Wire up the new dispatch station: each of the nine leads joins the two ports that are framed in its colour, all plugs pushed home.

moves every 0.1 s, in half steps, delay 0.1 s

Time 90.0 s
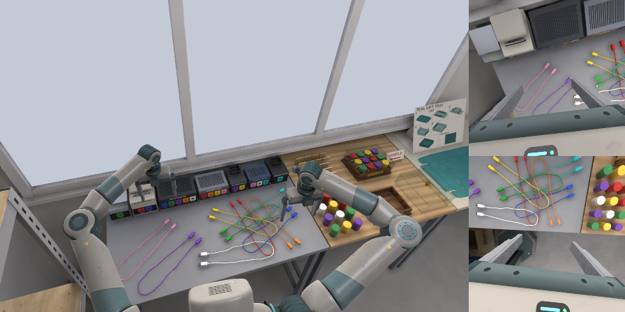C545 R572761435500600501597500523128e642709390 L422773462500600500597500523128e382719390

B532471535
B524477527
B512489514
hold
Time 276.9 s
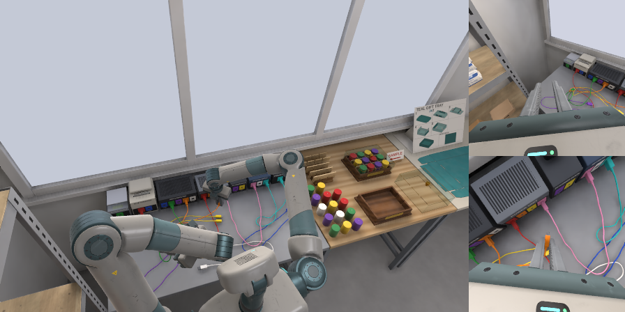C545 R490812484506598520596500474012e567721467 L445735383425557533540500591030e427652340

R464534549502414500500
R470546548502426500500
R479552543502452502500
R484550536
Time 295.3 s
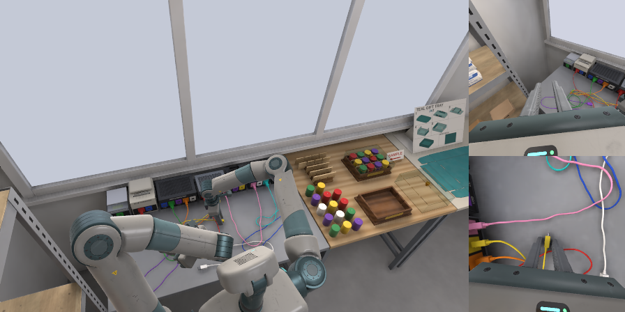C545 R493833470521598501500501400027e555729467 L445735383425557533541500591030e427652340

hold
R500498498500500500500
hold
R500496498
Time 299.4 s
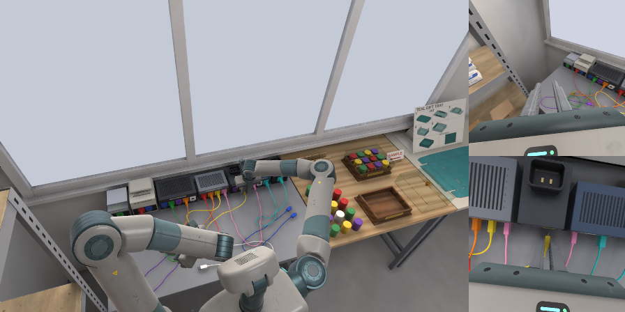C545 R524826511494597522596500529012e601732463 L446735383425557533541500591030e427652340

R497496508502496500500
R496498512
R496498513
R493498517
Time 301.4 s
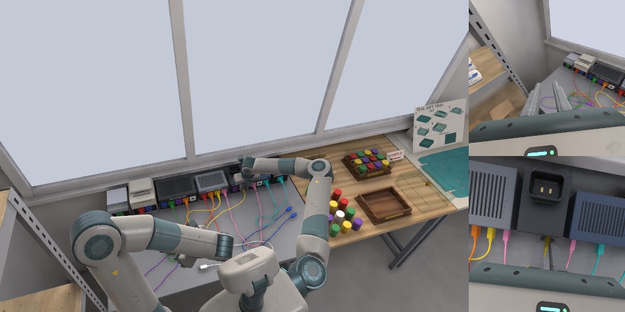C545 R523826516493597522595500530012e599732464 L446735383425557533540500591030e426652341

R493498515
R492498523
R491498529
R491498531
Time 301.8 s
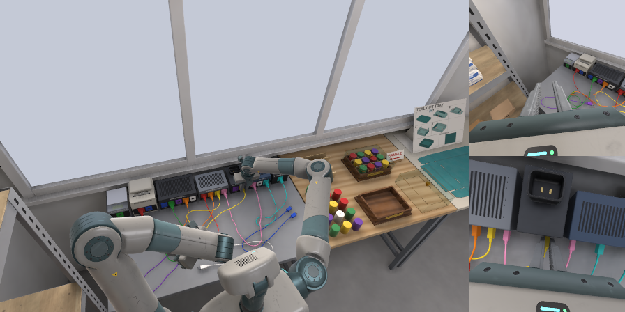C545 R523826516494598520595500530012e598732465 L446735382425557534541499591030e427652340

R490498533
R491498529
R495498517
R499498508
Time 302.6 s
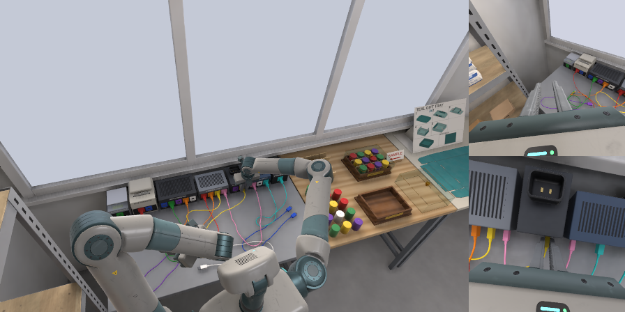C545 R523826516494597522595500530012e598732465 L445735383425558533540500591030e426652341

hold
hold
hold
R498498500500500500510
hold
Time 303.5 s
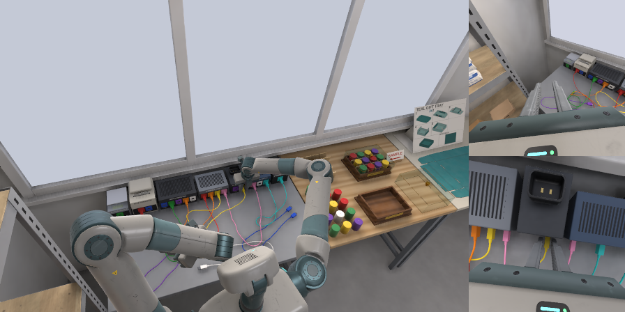C545 R523826516493597522595500530022e599732464 L445735383425557533540500591030e427652340

R498450475502504500510
R489428456502512500500
R469426432502524500500e489452494
R442448409502534500500e459454503
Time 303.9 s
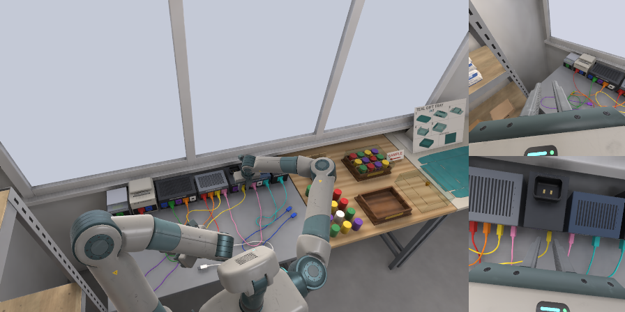C545 R522817511494597523597500526032e601728463 L446735383425557533540500591030e427652340

R420474395504538501500e427464512
R411492390504540501500e408470515
R409498392504540499500
R409498390504542499500
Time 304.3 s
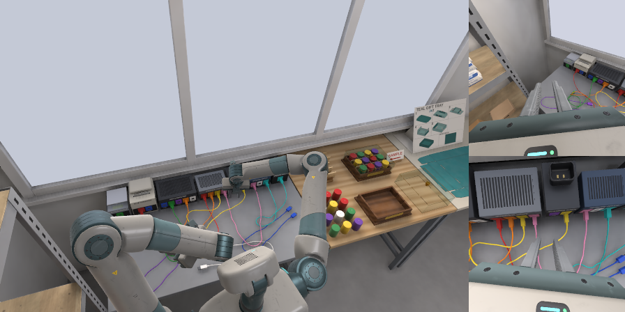C545 R508812492500596526600500502032e591721464 L445735383425557533540500591030e427652340

R407496389504542501500
R407498389504542501500
R409498390504542501500e357486492
R409500390504540499500e353486484
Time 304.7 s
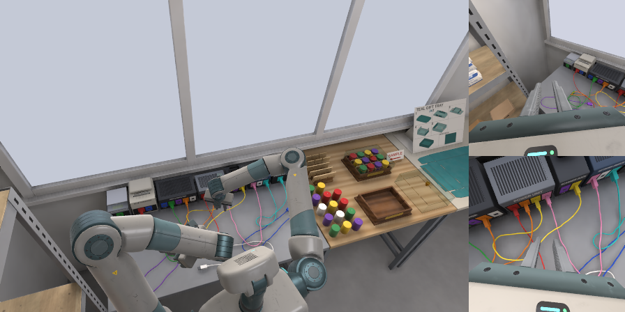C545 R492812473507596529597500476032e568717465 L446735383425557533540500591030e427652340

R409502390504540499500e352494475
R409508390502540498500e351504467
R414522396502540498500
R424542406502540498500
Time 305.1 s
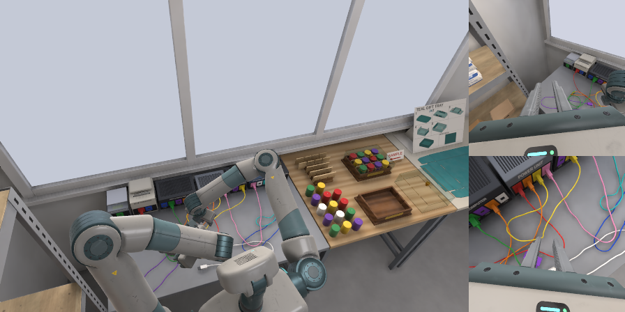C545 R475813452516595528588499452032e541715461 L445735383425558533540500591030e427652340

R441552425502532498500
R462550449502522500500
R480534472502512500500
hold
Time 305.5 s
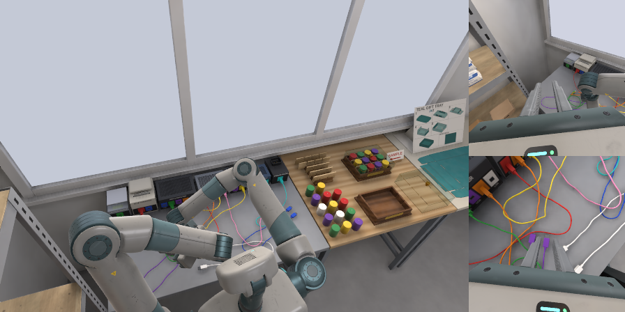C545 R465822440522594526577499436032e521721455 L445735383425558533540500591030e427652340

hold
hold
hold
hold
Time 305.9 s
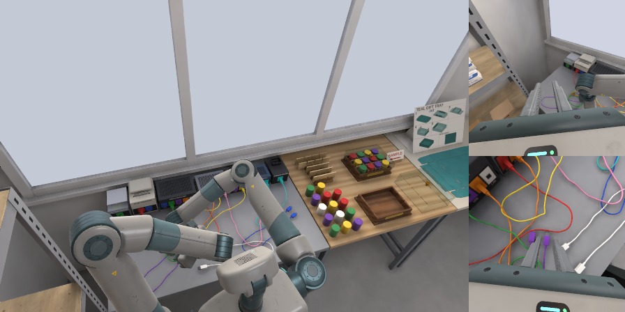C545 R465823439522594526576500435032e519723454 L445735383425558533541500591030e427652340

hold
R504498499
hold
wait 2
R500508500
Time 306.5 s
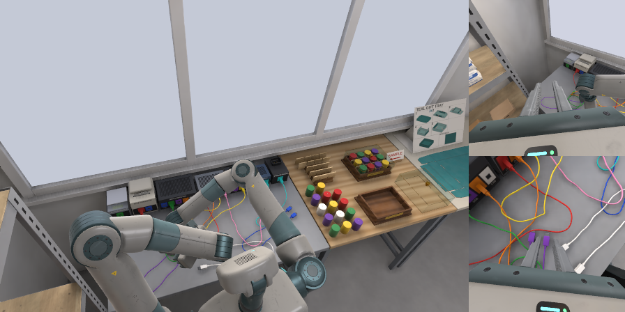C545 R465823439522594526576500435032e519723454 L445735383425558533541500591030e427652340

R500516500
R502530500
R502536500
R502536498
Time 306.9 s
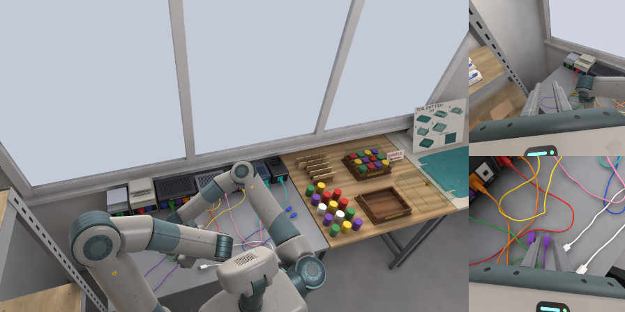C545 R465827439523594526576499435032e518725454 L445735383425558533541500591030e427652340

R500528498
R500518498
R500510500
hold
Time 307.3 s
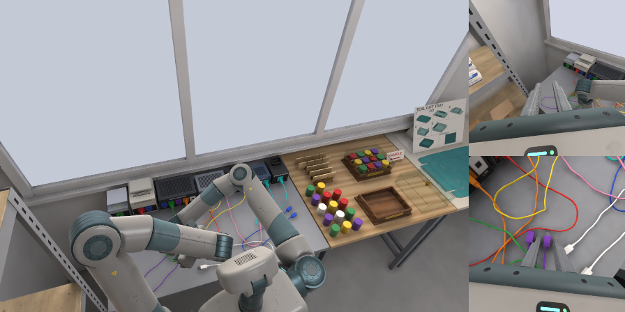C545 R465833439522594526576500435032e517729454 L445735383425558533541500591030e427652340

R502502498
hold
hold
hold
R502498498500500500468
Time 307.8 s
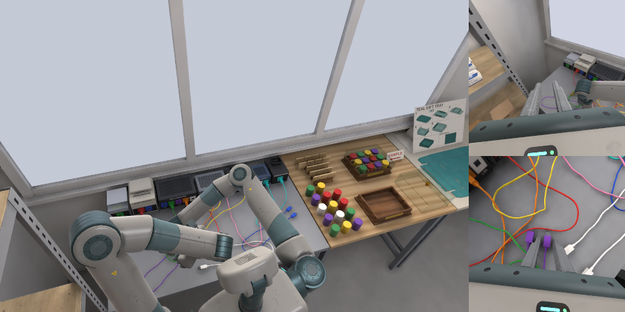C545 R465833439522594526576500436032e517730455 L445735383425558533541500591030e427652340

hold
hold
hold
R500494500
R500482500
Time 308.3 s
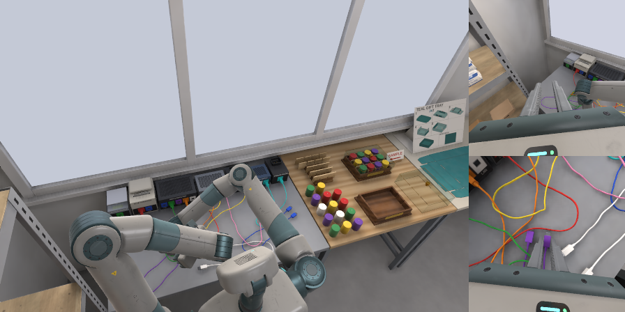C545 R465833439522594526576499436017e517730455 L445735383425558533541500591030e427652340

R502462500500498502500
R506428503500488502500
R514402512500476500500e540428503
R535400534500466500500
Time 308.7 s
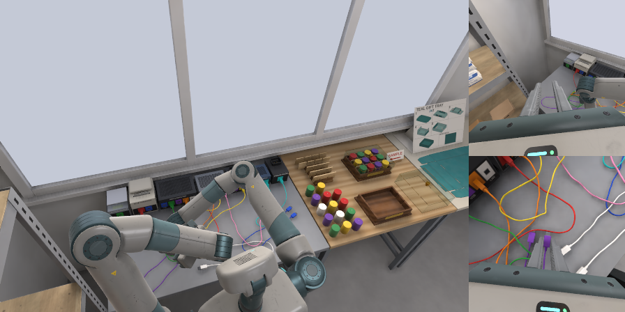C545 R465825440520594527579500439017e519726455 L445735383425558533541500591030e427652340

R559416560502462498500
R578448582500460498500
R588476594500460498500
R591494600500458500500e638500533
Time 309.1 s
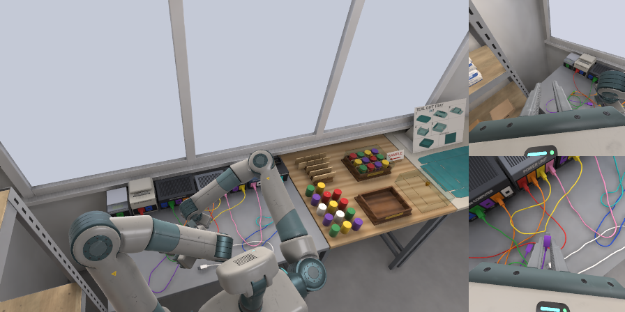C545 R477811454513594532593500463017e541714460 L445735383425558533541500591030e427652340

R593500601502458500500e640502525
R593500601502458500500e641508517
R591502598502460500500e640512509
R591502598502460500500
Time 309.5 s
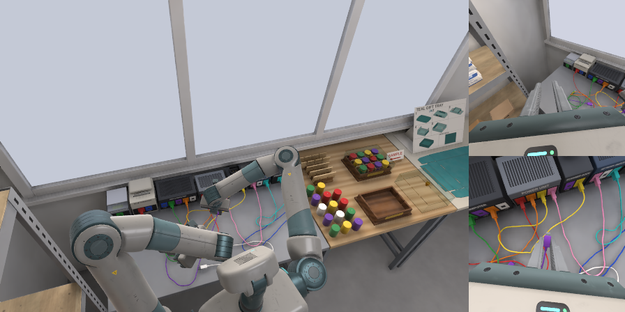C545 R492811471505594534599500486017e561714464 L445735383425558533541500591030e427652340

R591502598502460498500
R589504600502458498500
R585510601502458498500
R568530601502462500500e587536488
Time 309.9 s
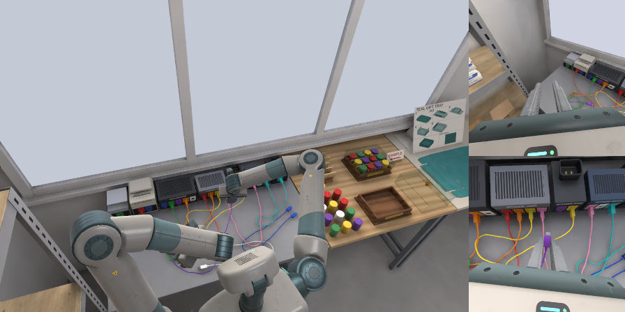C545 R510813492494594534599500515017e593719463 L446735383425557533541500591030e427652340

R551548596502468500500
R524558575502480500500
R506554552
R493538527
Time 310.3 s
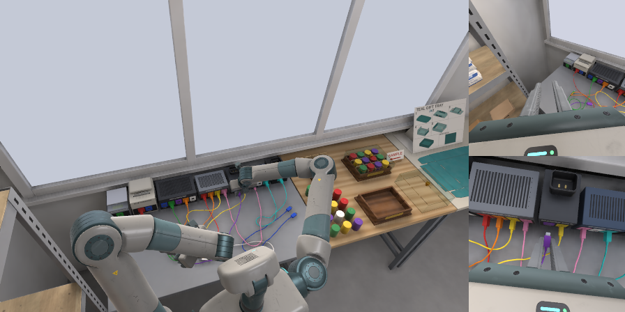C545 R516823507489594533596501529017e599726463 L446735383425557533541500591030e426652340

R494520513
R495508503
R498500500
hold
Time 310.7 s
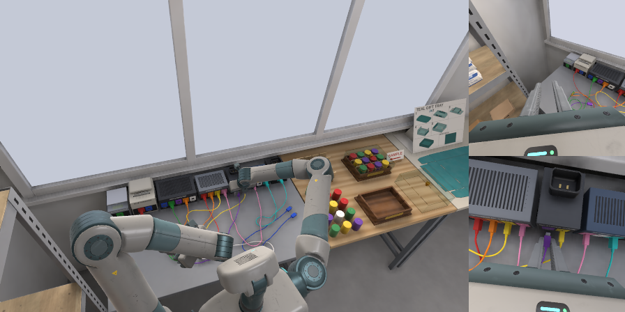C545 R515826509489594534596501529017e598728464 L445735383425557533541500591030e427652340

hold
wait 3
R497496495500498500500
hold
hold
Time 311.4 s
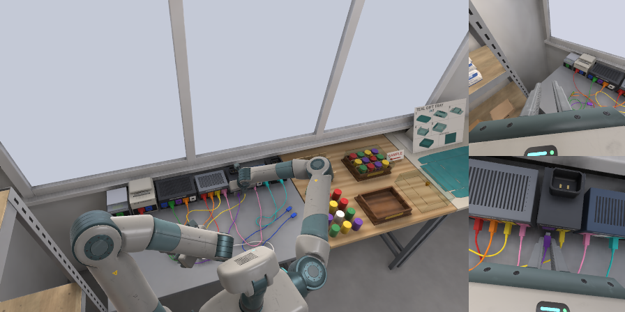C545 R515826509489594534596501530017e597728464 L446735383425557533541500591030e427652340

hold
R497496504500500498500
R496496510
R494498513
R494498513
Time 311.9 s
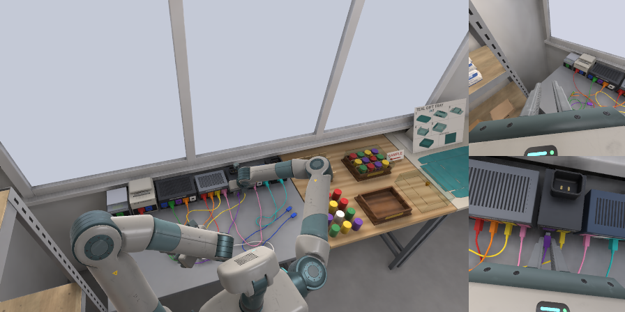C545 R515825510489594534595500530017e596728464 L446735383425557533541500591030e427652340

R493498517
R493496519
R492496521
R492496525
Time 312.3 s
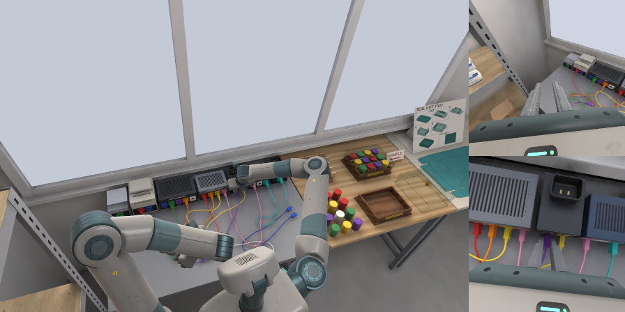C545 R514825512490594532595500530017e595729465 L446735382425557533541500591030e427652340

R491498527
R491498529
hold
R493496519
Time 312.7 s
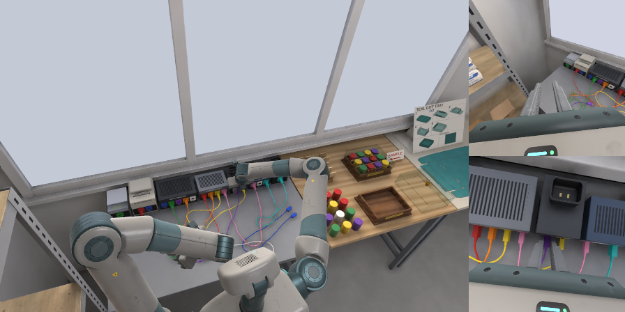C545 R514825513491595531595500530017e593729465 L446735382425557533541500591030e426652341

R496496512
R497496504
R498496498
R499496496
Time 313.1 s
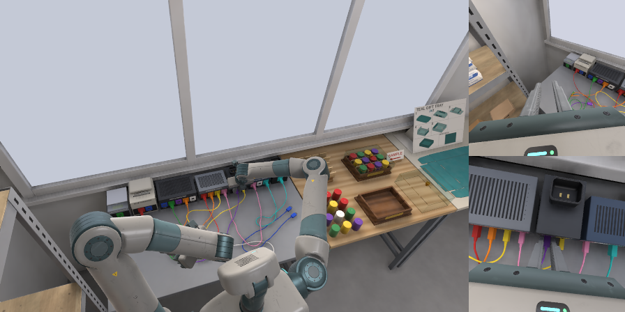C545 R514826513490594532595500530017e594729465 L445735383425557533540500591030e426652341

R499496496
hold
hold
hold
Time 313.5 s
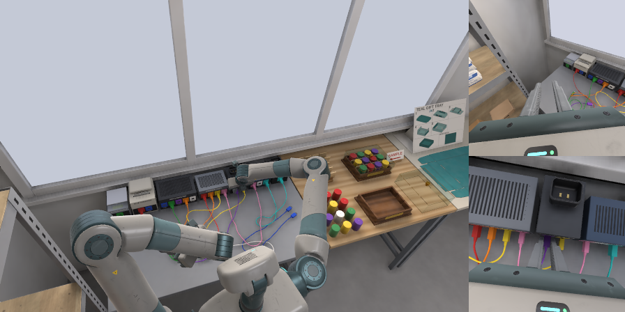C545 R514826513490594533595500530017e594729465 L445735383425557533540500591030e426652340

R499496496502500500510
hold
hold
hold
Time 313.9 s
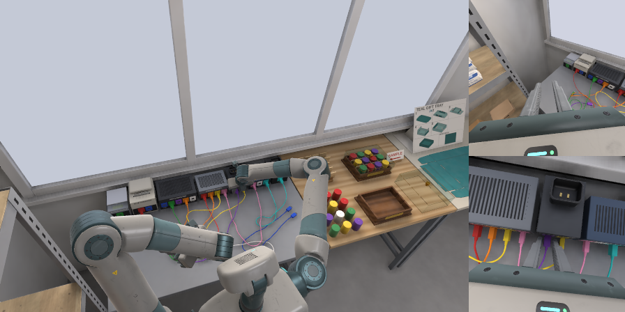C545 R513825513490594534595500530027e595729465 L445735383425557533540500591030e427652340

R500496498
R501484494e496488499
R500466486500502500505
R490440464500512500500
R477426443500524500500
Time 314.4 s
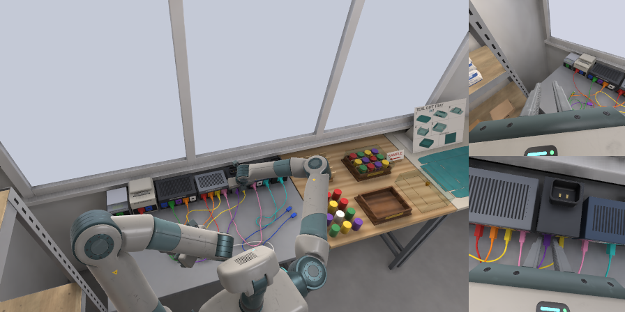C545 R514822512490593534596500529032e595725464 L446735383425557533540500591030e427652341

R448438420498534500500
R422462406498542500500e399462510
R405486399498546498500e370472513
R401494398500548498500e355478508
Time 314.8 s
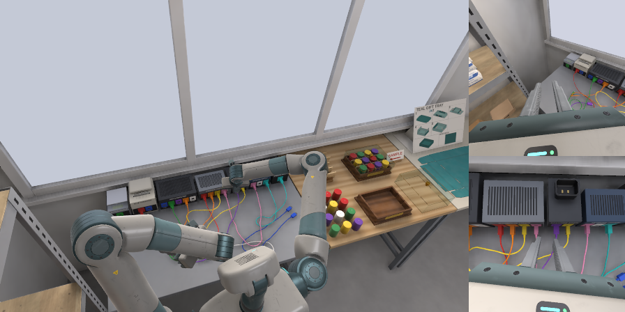C545 R506813500496594535599500511032e587719464 L446735383425557533540500591030e427652340

R402498396500548500500e354488502
R402498396500548502500e353492494
R402498396498550502500e352496486
R399498398498550502500e354500478
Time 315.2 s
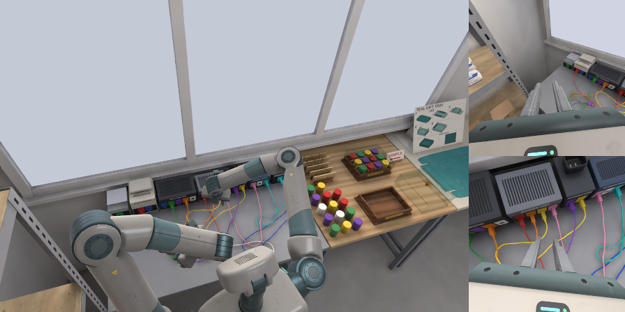C545 R488812481507594534598500481032e561715465 L445735383425558533540500591030e427652341

R400500396500548500500
R401504398500546500500
R407514401500546500500
R418522409500544502500
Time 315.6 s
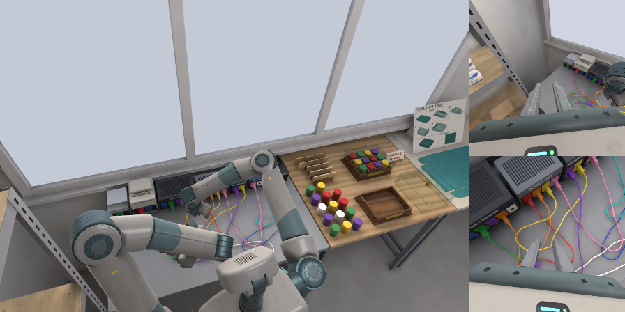C545 R470813462517594530588499452032e535716459 L445735383425558533540500591030e427652341

R439526429500532502500
R459522453500520502500
R482514477
hold
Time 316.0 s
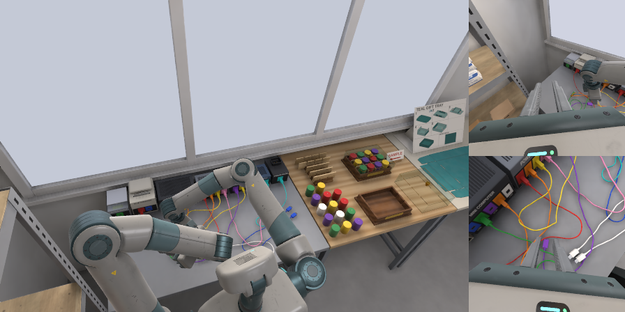C545 R458817449523594526575499434032e518721453 L445735382425558533540500591030e427652341

hold
hold
hold
hold
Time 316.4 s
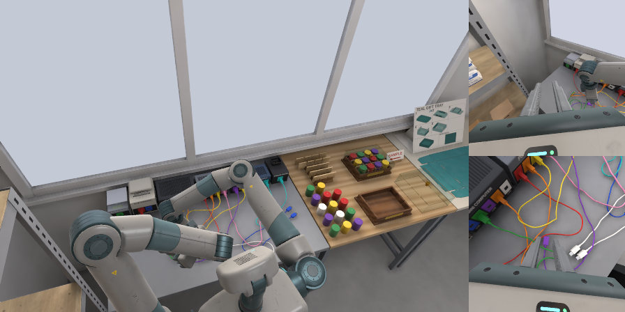C545 R457818448523594525574500433032e517722452 L445735383425558533541500591030e427652341

hold
hold
R504498501
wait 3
R500510498500500500496
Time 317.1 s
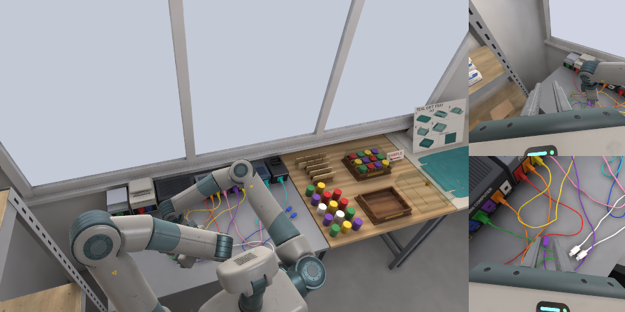C545 R457818448523594525574500433032e517722453 L445735383425558533541500591030e427652341

R503524496
R503548496e488528500
R503564496
R503564496
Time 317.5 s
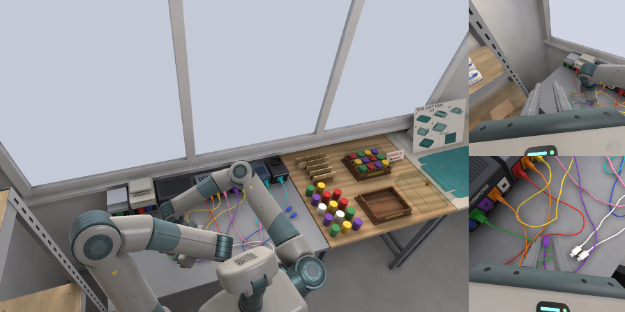C545 R457822448523594525574499433028e516724453 L445735383425558533541500591030e427652341

R503548496
R502530498
R502516498
hold
